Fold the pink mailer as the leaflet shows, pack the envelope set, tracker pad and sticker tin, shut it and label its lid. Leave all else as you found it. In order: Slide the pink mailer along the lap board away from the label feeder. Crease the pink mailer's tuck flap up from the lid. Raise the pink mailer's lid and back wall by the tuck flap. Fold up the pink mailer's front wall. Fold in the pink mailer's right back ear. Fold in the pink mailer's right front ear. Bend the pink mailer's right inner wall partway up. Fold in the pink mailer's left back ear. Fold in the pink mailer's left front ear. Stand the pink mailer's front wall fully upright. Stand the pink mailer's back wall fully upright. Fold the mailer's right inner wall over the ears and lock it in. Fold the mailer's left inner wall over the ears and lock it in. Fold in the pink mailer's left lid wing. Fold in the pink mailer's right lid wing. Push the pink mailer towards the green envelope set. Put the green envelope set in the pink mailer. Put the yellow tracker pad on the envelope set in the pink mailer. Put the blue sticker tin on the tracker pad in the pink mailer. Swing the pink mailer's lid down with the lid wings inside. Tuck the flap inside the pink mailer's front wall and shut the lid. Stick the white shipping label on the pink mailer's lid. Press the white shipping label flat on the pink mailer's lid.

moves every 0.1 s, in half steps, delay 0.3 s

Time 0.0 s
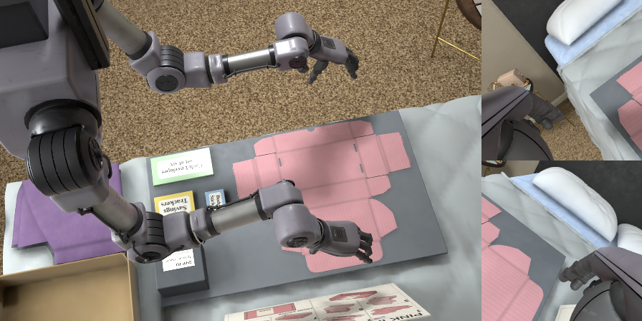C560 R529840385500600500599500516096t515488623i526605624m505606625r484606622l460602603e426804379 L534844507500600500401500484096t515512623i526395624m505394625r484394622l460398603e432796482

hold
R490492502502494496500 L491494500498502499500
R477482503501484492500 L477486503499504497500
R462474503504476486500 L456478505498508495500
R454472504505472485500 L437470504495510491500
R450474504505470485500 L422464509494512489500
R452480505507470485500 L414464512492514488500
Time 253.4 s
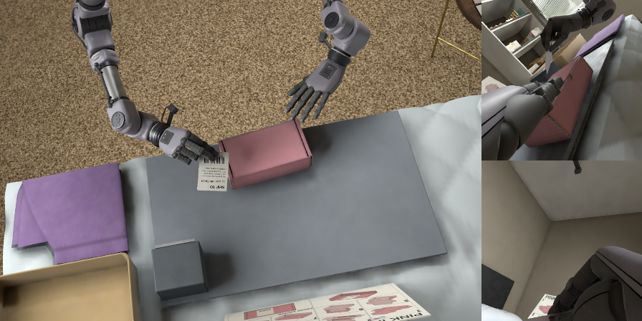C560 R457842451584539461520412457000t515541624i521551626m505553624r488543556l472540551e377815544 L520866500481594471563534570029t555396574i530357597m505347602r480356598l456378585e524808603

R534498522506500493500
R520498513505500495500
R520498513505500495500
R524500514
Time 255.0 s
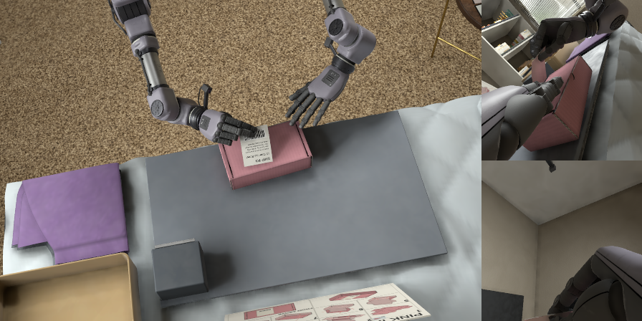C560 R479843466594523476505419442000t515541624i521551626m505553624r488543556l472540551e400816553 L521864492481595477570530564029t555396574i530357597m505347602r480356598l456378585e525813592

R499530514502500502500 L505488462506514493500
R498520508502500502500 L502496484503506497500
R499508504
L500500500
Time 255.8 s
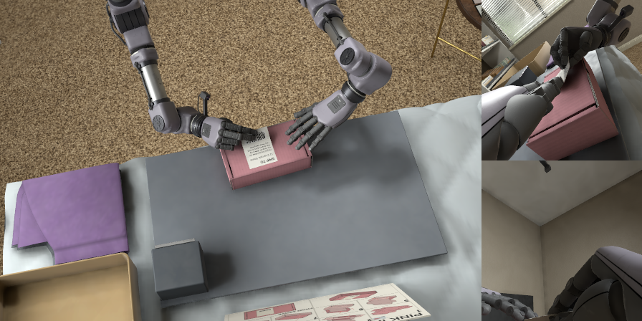C560 R479853470596520482505421439000t515541624i521551626m505553624r488543556l472540551e399817548 L524860475484598491585519549029t555396574i530357597m505347602r480356598l456378585e523818562

hold
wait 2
L485498493500504498500
L469498483501506494500
L448496469500508492500
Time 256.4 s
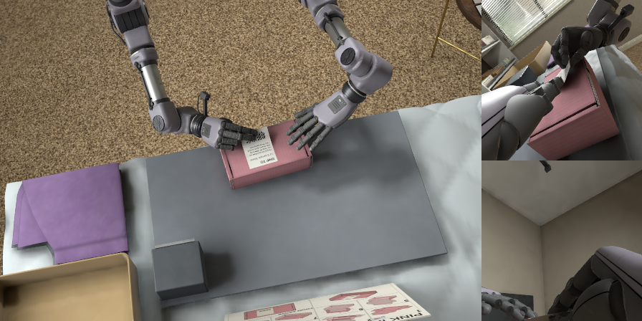C560 R479853470596520482505421439000t515541624i521551626m505553625r488543556l472540551e399817548 L525860475484598491585519549029t555396574i530357597m505347602r480356598l456378585e524818562

L436498465500512490500
L431502462501512488500
L440510466501510488500
R500500500 L460518478502508492500
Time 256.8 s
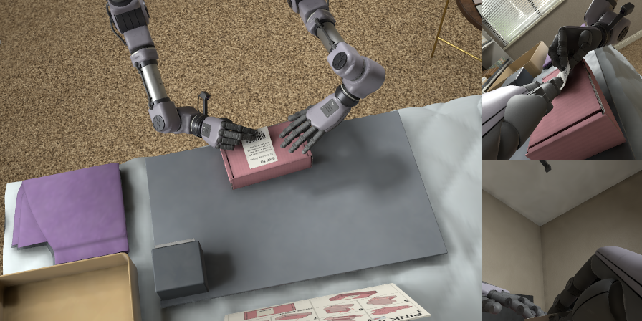C560 R479853470596520482505421439000t516541624i521551626m505553625r488543556l472540551e399817548 L519859472487599491588516546029t555396574i530357597m505347602r480356598l456378585e516819557

L484526490
L498532498
L500532500
L500530502m500501502
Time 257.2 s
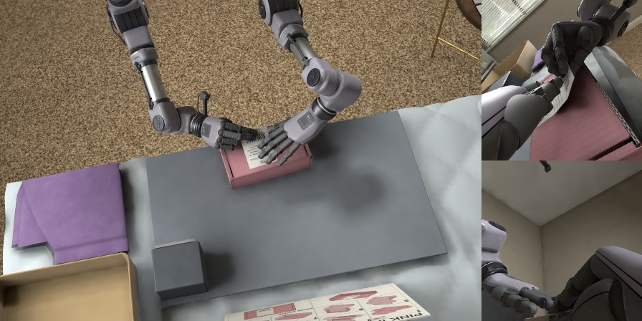C560 R479853470596520482505421439000t516541624i521551626m505553625r488543556l472540551e399817548 L507861465493600493592509539029t555396574i530357597m505347602r480356598l456378585e500817546

L499530504i500502503
L499524504r500501501
Lm500503504r500501502
L499516506m500504506r500501502
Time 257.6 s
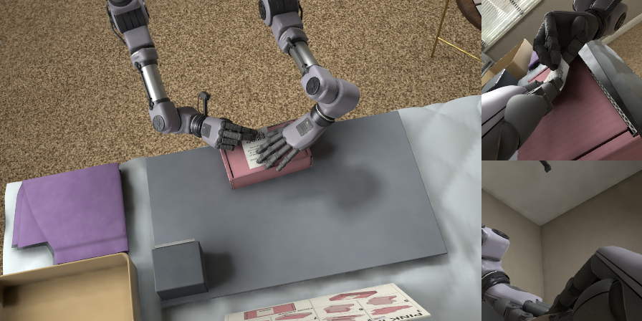C560 R479853470596520482505421439000t515541624i521551626m505553624r488543556l472540551e399817548 L507867464492599492592510538032t555396574i531354594m505344598r480356597l456378585e500817546

Li499505506m500505506
L497514505504500491500i499506507m500507509r500502503
Li499507508m500509510
Li499507509r500501502
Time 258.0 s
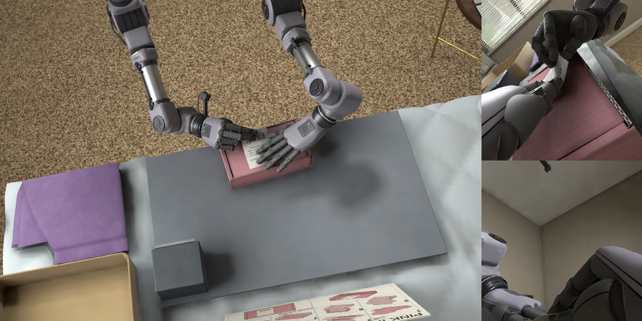C560 R479853470596520482505421439000t515541624i521551626m505553624r488543556l472540551e399817548 L507868464490599491592513538034t555396574i531352592m505342596r480354595l456378585e502817547

Rt502507498i500494498m500499500 Li499507509m500509511r500502503
Rt501502499i500498499 Li499508509m500508509
R500498500t500499500i500501500m500501500 Li499508509m500509510r500502502
R500496500 Li499508509m500509511r500501501
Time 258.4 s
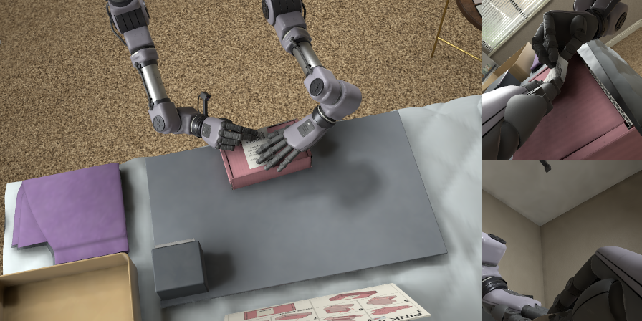C560 R479853470596520482505421439000t515541624i521551626m505552624r488543556l472540551e399817548 L507868464489599490591514538032t555396574i531354593m505343597r480354597l456378585e502817547

R500494498t500499500i500501500m500502500 Li499509510m500510511r500501501
R498494498i500501500m500502500 Li499510510r500501500
R498494498t501497500i500503500m500503500 Lm500511512
R498496498t502494499i501509500m500507500r500499503l500499502 Li499510510r500502501
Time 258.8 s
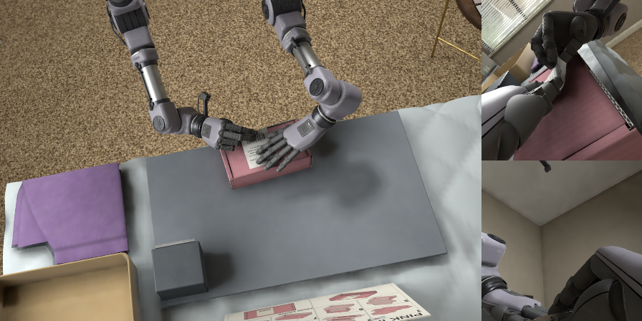C560 R479852469596520482505421439000t515539624i521553626m505553624r488543556l472540551e399818548 L506868464489599490591514538031t555396574i531355595m505344598r480355597l456378585e502817547

R498496500t502490499i501513500m500510500r500498506l500499504 Lm500511512r500503502
R498496500t502490499i501509499r500497507l500499505 Lm500512512r500501501
Rt502493500m500504501r500499506l500499505 Li499510510
Rt502496500r500500504l500499504 Lm500512512r500499500
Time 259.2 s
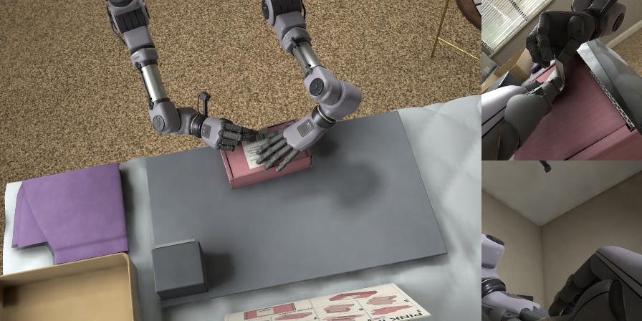C560 R479851468596520482505421439007t514534624i521556626m505557624r488542556l472539552e399818548 L506868464488599490591515538030t555396574i530356596m505345600r480356597l456378585e502817547

Rt502499500 Lm500512512
Rt502501500 Lm500513512r500501501
Rt502502500r500500501l500500501 Lm500513513r500500501
Rt502503500 Lr500500501
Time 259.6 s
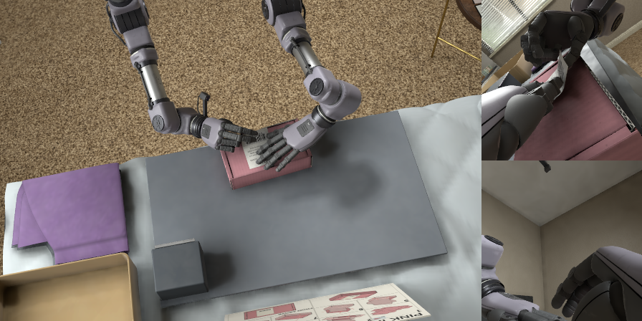C560 R479851468596520482505421439026t515523624i522565625m505565625r489540564l473538558e399817548 L506868464488599490591515538030t555396574i530357597m505345600r480356597l456378585e502817547

Rt501504500 Lm500513513r500499500
Rt501504500
R499500504t501504500 Li499510510m500514514
R498500510 Lr500504504
